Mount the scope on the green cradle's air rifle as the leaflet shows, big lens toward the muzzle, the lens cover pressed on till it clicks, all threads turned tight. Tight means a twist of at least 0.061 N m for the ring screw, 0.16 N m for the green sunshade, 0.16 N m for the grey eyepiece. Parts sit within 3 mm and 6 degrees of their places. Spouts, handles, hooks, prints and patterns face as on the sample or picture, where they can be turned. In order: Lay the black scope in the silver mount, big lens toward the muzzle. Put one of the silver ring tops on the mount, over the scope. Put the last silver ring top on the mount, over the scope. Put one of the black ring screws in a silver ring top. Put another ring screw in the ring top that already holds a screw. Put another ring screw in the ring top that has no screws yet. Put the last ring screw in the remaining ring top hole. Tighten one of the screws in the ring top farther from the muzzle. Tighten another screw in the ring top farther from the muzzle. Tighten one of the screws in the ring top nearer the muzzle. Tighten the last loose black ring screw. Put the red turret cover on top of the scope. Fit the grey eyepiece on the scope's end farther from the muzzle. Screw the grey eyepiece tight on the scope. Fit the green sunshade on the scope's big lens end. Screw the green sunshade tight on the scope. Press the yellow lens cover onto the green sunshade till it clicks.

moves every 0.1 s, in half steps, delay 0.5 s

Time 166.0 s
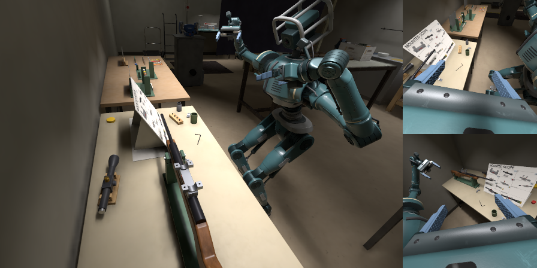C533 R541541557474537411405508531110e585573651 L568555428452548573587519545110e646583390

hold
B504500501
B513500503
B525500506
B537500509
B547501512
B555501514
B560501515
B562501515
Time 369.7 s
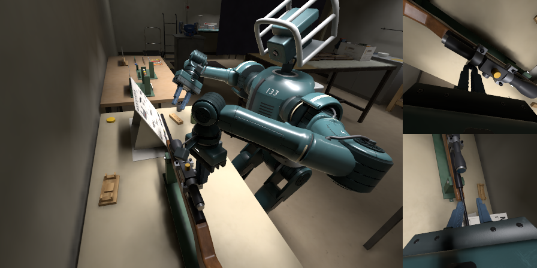C533 R485585423469569434424441473030e494576528 L509602344500600500448500586007e579558318

L500500502500440500500e502490502
L499502504500406500500
L499498506500400502500
L499500506500400502500
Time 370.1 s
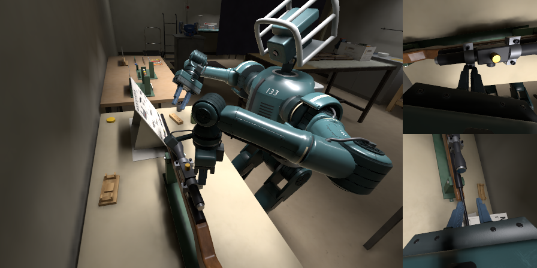C533 R485585423470569434424441473030e494576528 L510602343500600500519500598006e579559318

L497500505500416500488
L498500502500486500500
L501500496500560500500e504496499
L503500495500594500500
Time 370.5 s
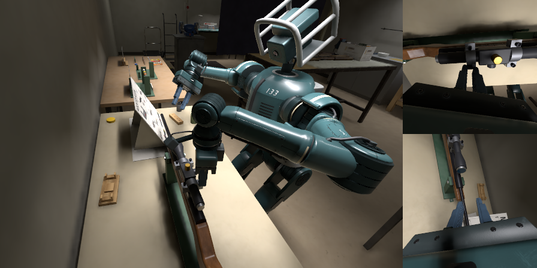C533 R485585423469569434424441473030e494576528 L510602343500600500477500597012e580558318

L501500494500600500500
L501500494500600498500
L501500494498586498510
L500500498500514500505
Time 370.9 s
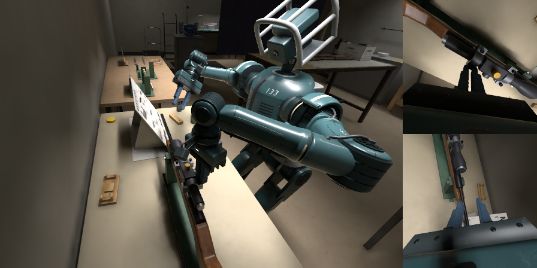C533 R485585423469569434424441473030e494576528 L509602344500600500448500585007e579557318

L500500502500440502500
L499500504500406500500e500490502
L499500506500400500500
L497500507500400502500
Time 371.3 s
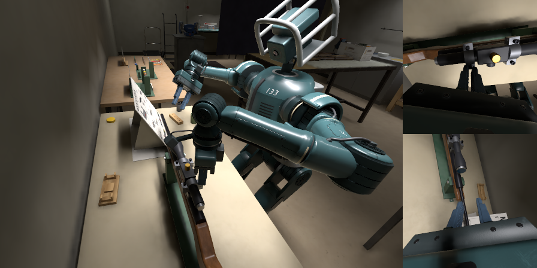C533 R485585423469569434424441473030e494576528 L510602343501600500520500598007e579559318

L497500505500416502488
L500500502500486500500
L504500497500560498500
L503500495500592498500e502500500
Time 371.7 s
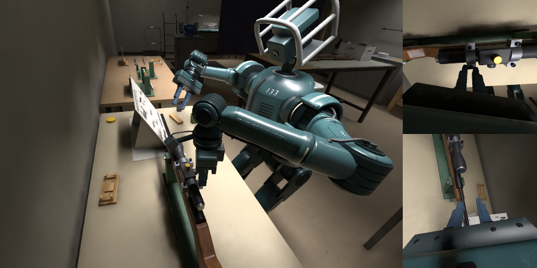C533 R485585423469569434424441473030e494576528 L510602343500600500477500597012e579558318

L501500494500600500500
L501500494500600500500
L499500494500586500510
L500500498500516500505
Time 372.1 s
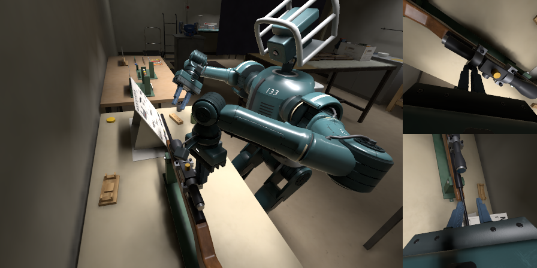C533 R485585423470569434424441473030e494576528 L509602344500600499448500586007e579558318

L498500500498440500500
L499502504500406500500e500490502
L499500506500400500500
L499498506500400500500
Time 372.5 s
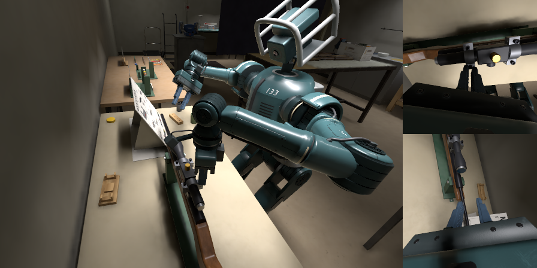C533 R485585423469569434424441473030e494576528 L510602343500600500519500598007e580559318

L497500505500416500488
L498500500500486500500
L501500496500560500500e504498499
L501500494500592500500
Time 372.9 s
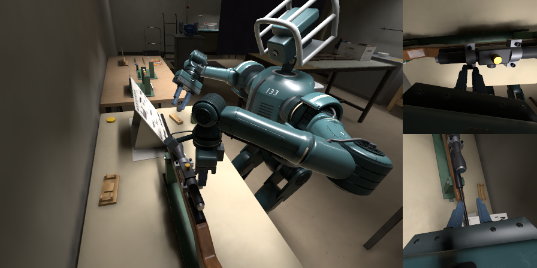C533 R485585423469569434424441473030e494576528 L510602343500600500477500597012e580558318

L501500494500598500500
L501500494500600500500
L499500494498586500510
L502500498498516500505
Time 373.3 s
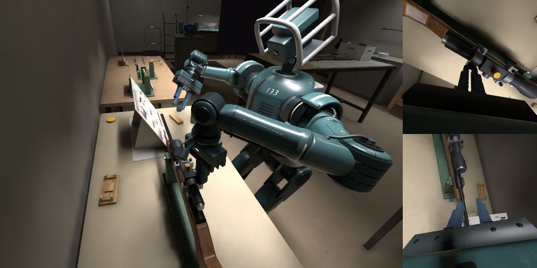C533 R485585423469569434424441473030e494576528 L510602344501600500448501586006e579557318

L500502502500440500500
L499502504502406500500e500490502
L499500506500400502500
L497498507500402502500
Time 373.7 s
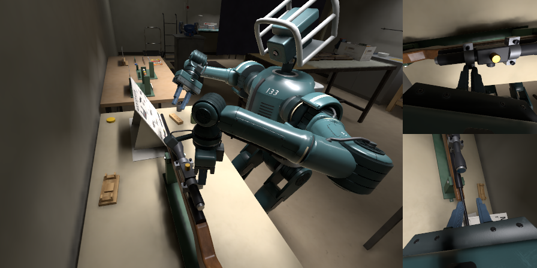C533 R485585423469569434424441473030e494576528 L510602343500600500519500598007e579559318

L497500505502416500488
L500500502500486500500
L504500497498560500500
L503500495500592498500e502500500
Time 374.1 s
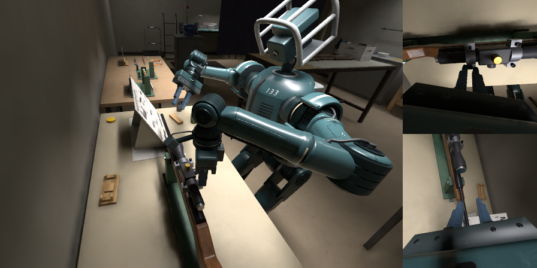C533 R485585423469569434424441473030e494576528 L510602343500600500477500597012e580558318

L503500493500600498500
L501500494500600500500
L499500494500586500510
L500500498498516500505
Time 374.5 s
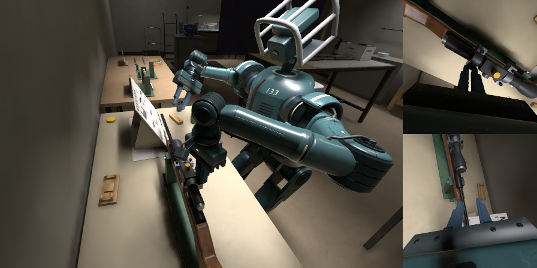C533 R485585423470569434424441473030e494576528 L509602344499600500448500586006e579558318

L500500502500440500500
L499502504500406500500e500490502
L499500506500400500500
L497500507500402500500
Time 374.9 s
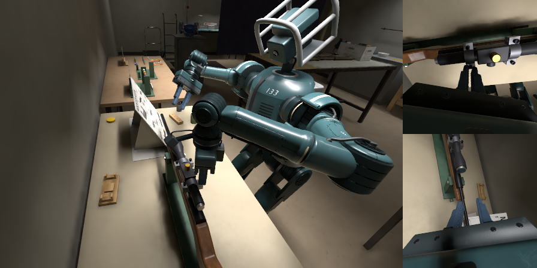C533 R485585423469569434424441473030e494576528 L510602343500600500519500598007e580559318

L497500505500414500488
L500500500500484500500
L504500497500560500500e504498499
L503500495500594500500
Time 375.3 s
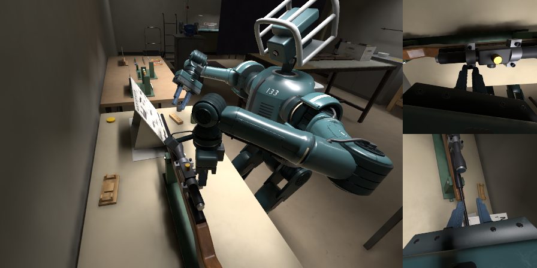C533 R485585423469569434424441473030e494576528 L510602343500600500477500597012e580558318

L501500494500600500500
L501500494500600500500
L501500494498586500510
L500500498498516500505
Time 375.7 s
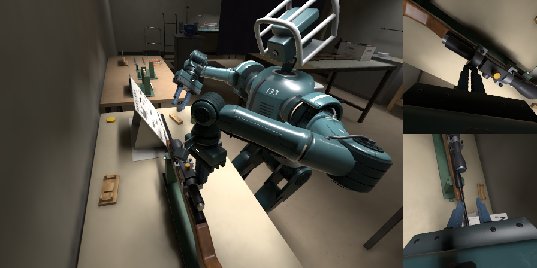C533 R485585423470569434424441473030e494576528 L509602344500600500448500585007e579558318

L498500502500440500500
L499500506502406500500e500490502
L499500506502402500500
L499500506500402500500
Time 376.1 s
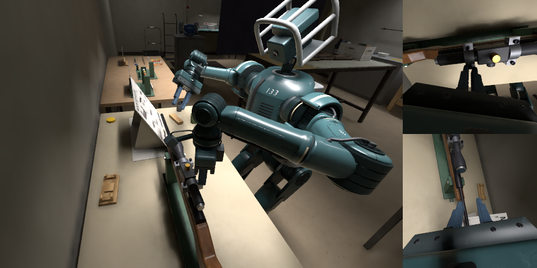C533 R485585423469569434424441473030e494576528 L510602343500600500519500598007e580559318

L497500505500408500500
L498500502500442500500
hold
L500500500
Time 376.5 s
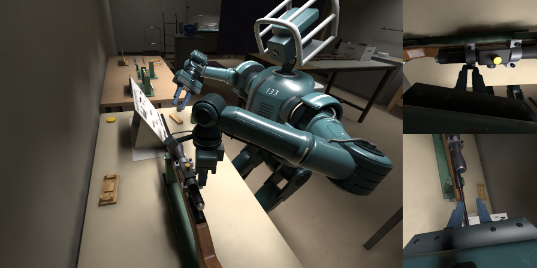C533 R485585423469569434424441473030e494576528 L510602343500600500477500597012e580558318

L500500500500500500500
hold
L500500500500508500488
L502500498500542500500e504496499
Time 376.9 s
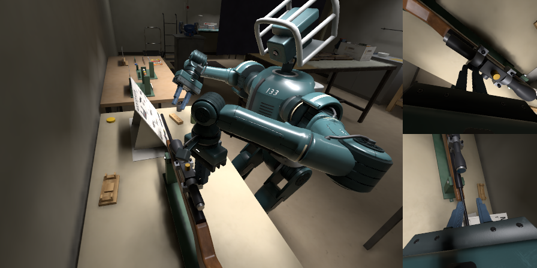C533 R485585423469569434424441473030e494576528 L509602344500600500431500572012e579558318

L501500496500580500500
L503500493500596500500
L501500494500598500500
L501500494498600500500
L501500494498588500510
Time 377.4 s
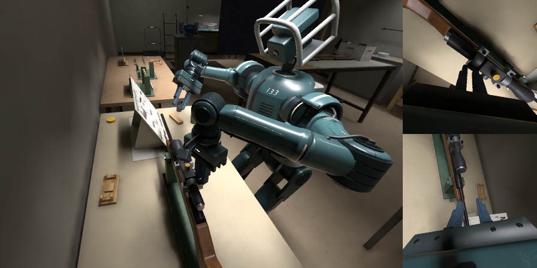C533 R485585423469569434424441473030e494576528 L509602344500600500436500576008e579557318

L500500498500518500505e504498499
L500500502500444500500
L499500504500410500500
L499500506500404500500
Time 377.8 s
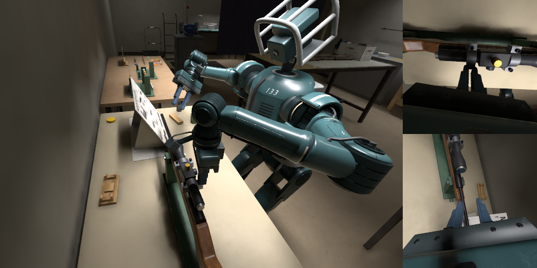C533 R485585423469569434424441473030e494576528 L510602343500600500501500600007e579559318

L497500507502406500500e498492502
L497500505502412502488
L498500502500446500500
L500500502500480500500
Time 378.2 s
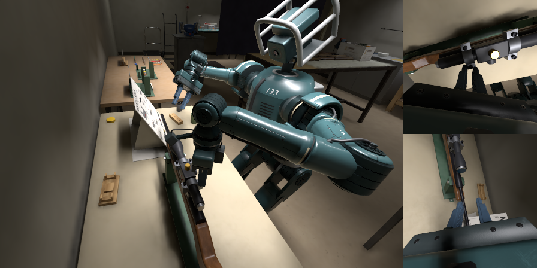C533 R485585423469569434424441473030e494576528 L510602343500600500498500600012e580559318

hold
L500500500500502500500
L500500500500512500500
L502500500500522500500
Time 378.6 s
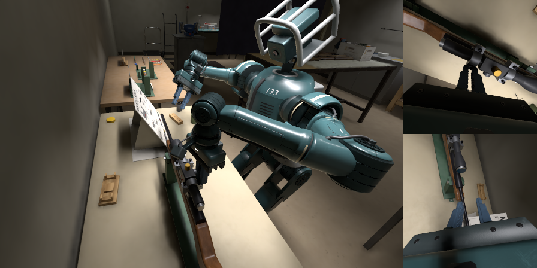C533 R485585423469569434424441473030e494576528 L509602344500600500437500577007e579557318

L502500500500520500500
L500500500500512500500
L500500500500506500500
hold
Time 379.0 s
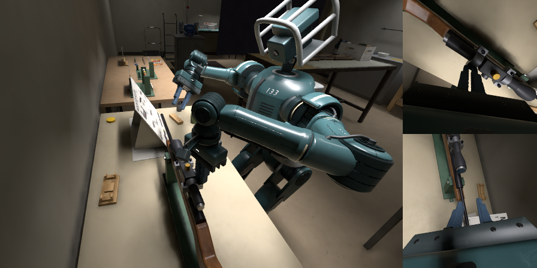C533 R485585423469569434424441473030e494576528 L509602344500600500435500576007e579558318

hold
L500500500500504500500
L500500500500506500500
L500500500500506500500
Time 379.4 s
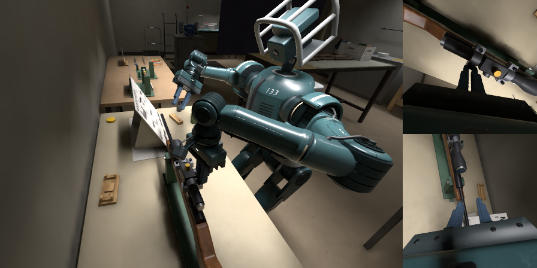C533 R485585423469569434424441473030e494576528 L509602344500600500445500583007e579558318

hold
hold
L500500498500516500500
L502500498500530500500
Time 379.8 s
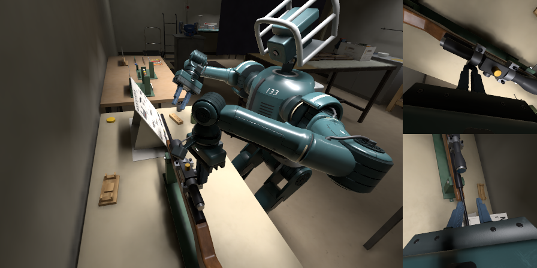C533 R485585423469569434424441473030e494576528 L509602344500600500447500585007e579558318

L500500498500526500500
L500500498500514500500
L500500500500506500500
hold
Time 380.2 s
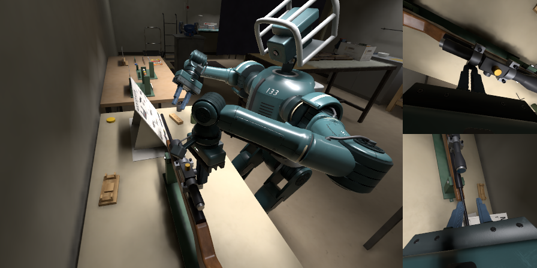C533 R485585423469569434424441473030e494576528 L509602344500600500450500586007e579558318

hold
L502500498500520500500
L502500498500536500500e502498500
L502500498500530500500
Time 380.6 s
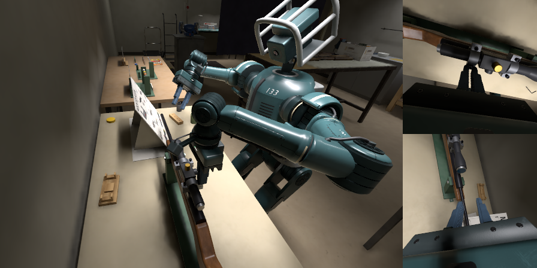C533 R485585423469569434424441473030e494576528 L510602344500600500465500594006e579559318

L500500498500518500500
hold
hold
L500500498500504500500
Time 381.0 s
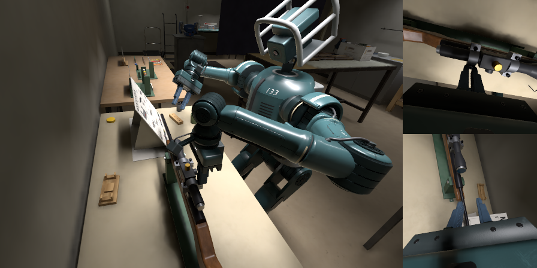C533 R485585423469569434424441473030e494576528 L510602343500600500475500597006e579558318

L500500498500506500500
L500500498498506500500
L500500498498504500500
L500500498500502500500
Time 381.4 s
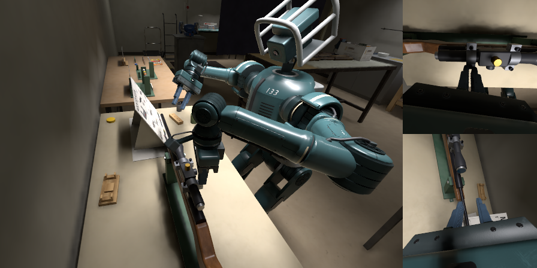C533 R485585423469569434424441473030e494576528 L510602343500600500486500599006e580558318

hold
hold
L500500498500500500510
L500500498500500500507
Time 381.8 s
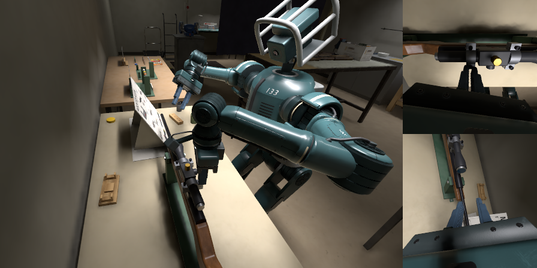C533 R485585423469569434424441473030e494576528 L510602343500600500489500599006e579559318

hold
hold
hold
hold
L500492502
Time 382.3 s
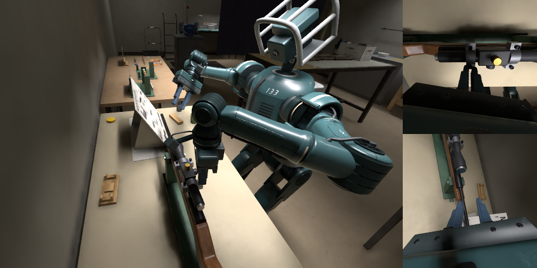C533 R485585423469569434424441473030e494576528 L510602343500600500490500599013e579559318

L498482500
L487472496500492500500
L472470490500484500503
L453474485500476500500
L444482483500472500500
L455490487500478500500
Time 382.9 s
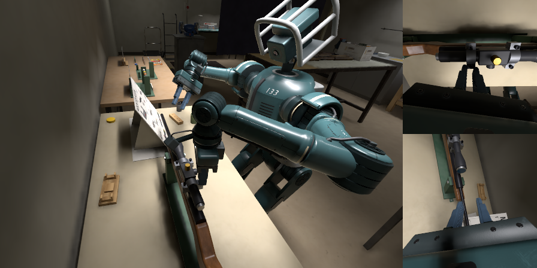C533 R485585423469569434424441473030e494576528 L509600343500600500490500599013e579558318

L472494490498486500500
L487496494498492500500
L496500499
hold
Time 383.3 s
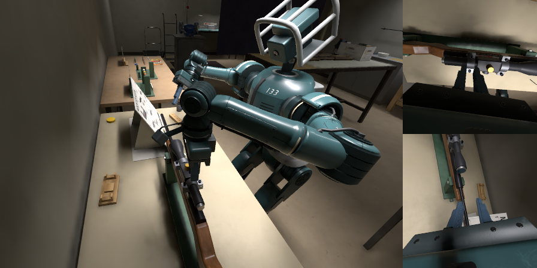C533 R485585423469569434424441473030e494576528 L500595340500600500473500596016e572555322

hold
L500500500
hold
hold
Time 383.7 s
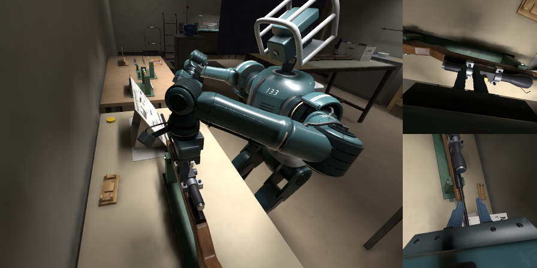C533 R485585423469569434424441473030e494576528 L496594339501600500466501594016e568554324

L500506500500500500497
L500514500
L500526500
L498534500e504506497
L498532500
L500522500
L500516500
L500510500
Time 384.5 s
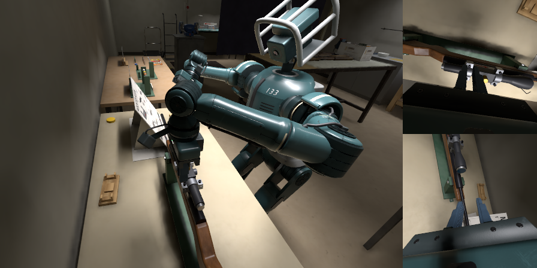C533 R485585423469569434424441473030e494576528 L496596339500600500467501594013e568556323

L500506500
hold
L500502500502500500500
hold
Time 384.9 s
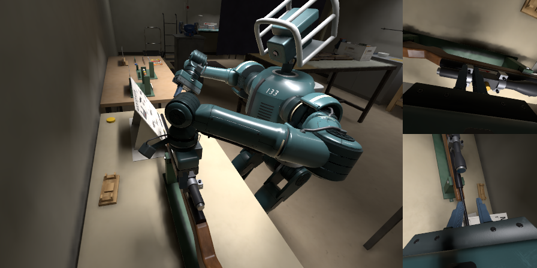C533 R485585423469569434424441473030e494576528 L496602339501600500467501594013e569557323

hold
L502496498500470500500
L503488495500440500500
L503488495500428500500
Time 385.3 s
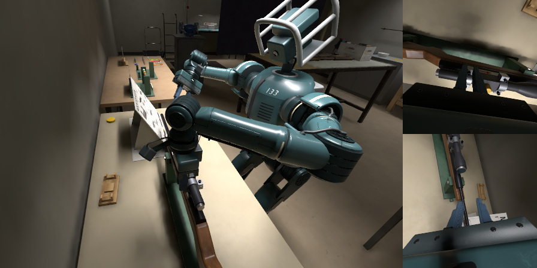C533 R485585423469569434424441473030e494576528 L496603339500600500466500594013e569557323

L502496498500428500500
L502500498500428500500
L504500497500442500487
L500500500500506500500
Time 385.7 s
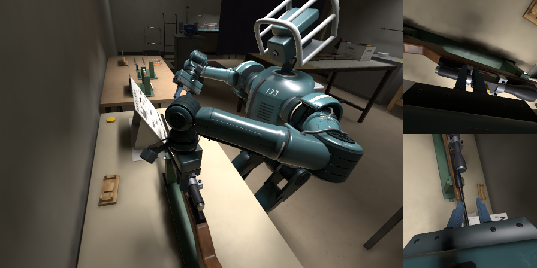C533 R485585423470569434424441473030e494576528 L497602338500600500446500584013e569557323

L497500505500574500500
L497500505500604500500e492498503
L497500507500610500500
L499500506500610500500
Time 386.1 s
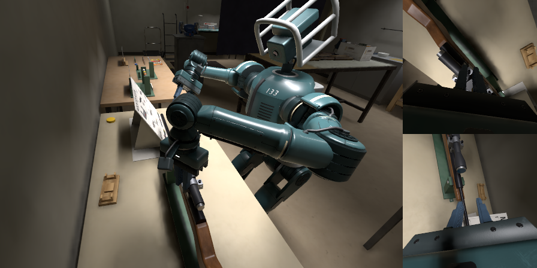C533 R485585423469569434424441473030e494576528 L497601338500600500412500547013e570556322

L501500506500594500510
L500500500500518500505
L501500496500434500500
L501500496500396500500
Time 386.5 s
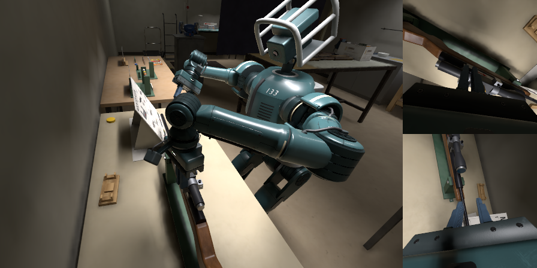C533 R485585423469569434424441473030e494576528 L496601339500600500461500592007e569556323

L501500496500390500500e506492499
L503500493500390500500
L505500495500406500487
L502500500500484500500
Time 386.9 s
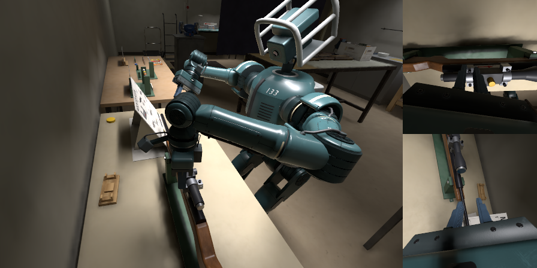C533 R485585423469569434424441473030e494576528 L497601339500600500475500597017e569557323

L497500505500566500500
L497500505500602500500e494500503
L497500507500610500500
L499500506500610500500
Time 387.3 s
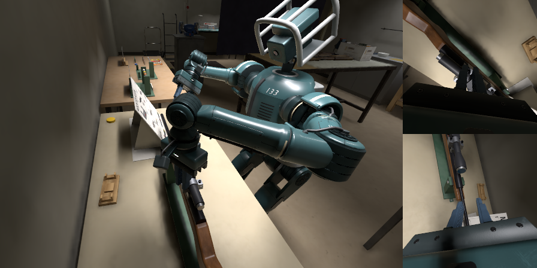C533 R485585423469569434424441473030e494576528 L497601338500600500413500550008e570556322

L501500506500594500510
L500500500500516500505
L501500496500434500500
L501500496500398500500
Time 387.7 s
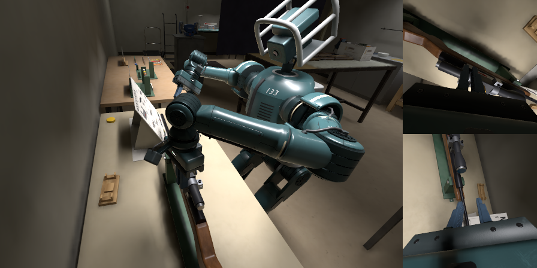C533 R485586423469569434424441473030e494576528 L496602339500600500461500592007e569557323

L501500496500390500500e508490499
L503500495500390500500
L503500495500406500487
L500500500500484500500
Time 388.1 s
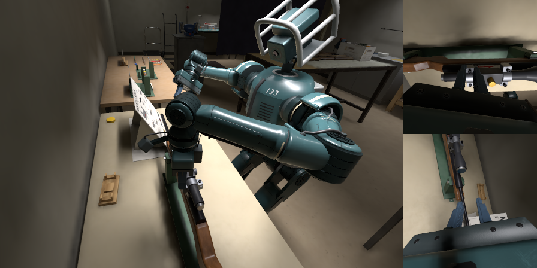C533 R485585423469569434424441473030e494576528 L497602339500600500475500597017e569557323

L496500503500566500500
L497500505500602500500
L497500505500610500500e494500503
L497500507500610500500
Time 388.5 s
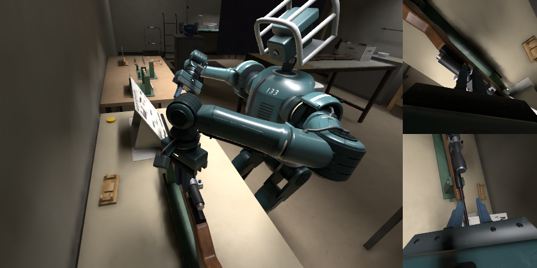C533 R485585423470569434424441473030e494576528 L497602338500600500414501550008e570556322

L499500504500592500510
L500500500500516500505
L501500496500436500500
L501500496500398502500
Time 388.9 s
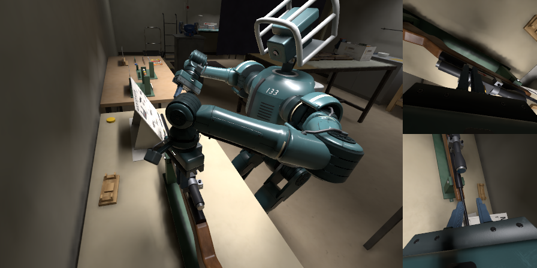C533 R485585423469569434424441473030e494576528 L496602339501600500462500592007e569557323

L503500493500390502500
L505500495500390500500e508490499
L504500497500406500488
L500500500500484500500
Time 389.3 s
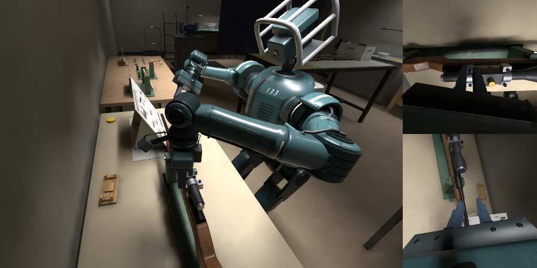C533 R485585423469569434424441473030e494576528 L496602339501600500476500597012e569557323

L496500503502566500500
L497500505500602500500
L497500505500608500500
L497500507500608500500e494500503
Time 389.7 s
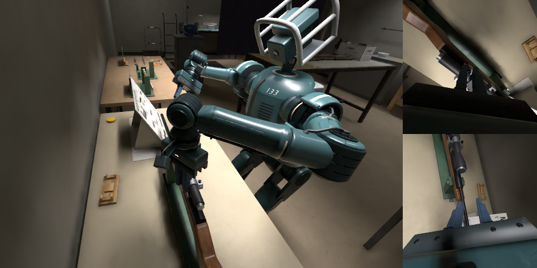C533 R485585423469569434424441473030e494576528 L497601338500600499414500551007e570556322

L499500506500594500510
L500500500500518500506
L501500496500436500500
L501500496500398502500
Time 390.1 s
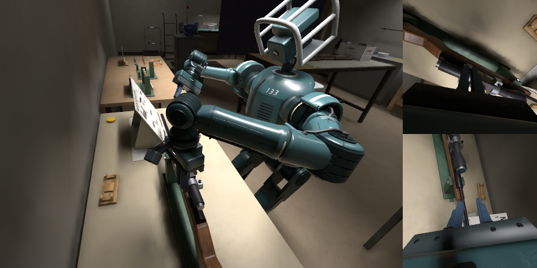C533 R485585423470569434424441473030e494576528 L496602339500600500461500592006e569557323

L501500494500390500500
L503500493500392500500
L504500497500408500488e508492499
L502500500500482500500
